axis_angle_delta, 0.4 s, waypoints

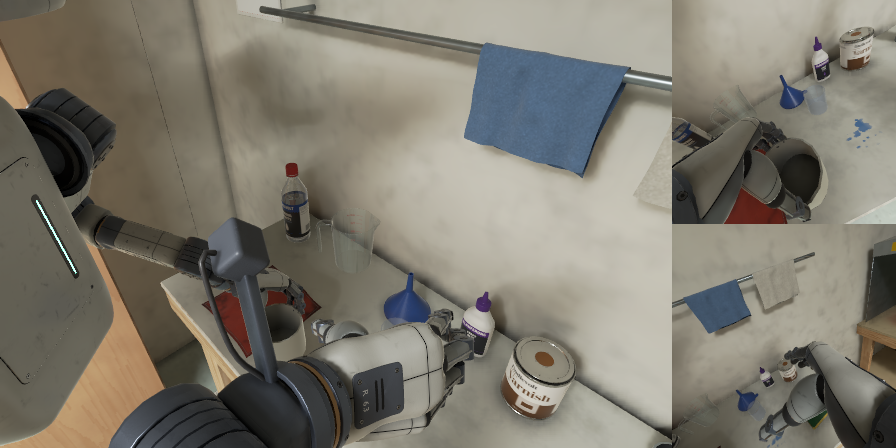R 437 -24 1356, 0 80 -59, 100 3 3, 96, tips 15 -12 123, 21 106 124, 4 106 125, -13 107 122, -28 104 102. L 267 262 1029, 16 -15 -98, -73 -69 -1, 90, tips 16 16 121, 22 -90 125, 5 -89 126, -13 -86 122, -28 -97 106. Camera 408 -276 1659, -4 80 -59, 100 3 -2

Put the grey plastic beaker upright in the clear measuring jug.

right position: 0.0 0.0 0.0
left position: 3.2 7.2 5.1; rotation: -0.01 0.00 1.00 15.5; gripper: 7.5; thumb: -0.5 -2.3 0.3; index: -0.1 2.3 -0.2; middle: 0.0 1.4 -0.2; ring: 0.2 0.6 0.0; little: 0.0 0.3 0.1
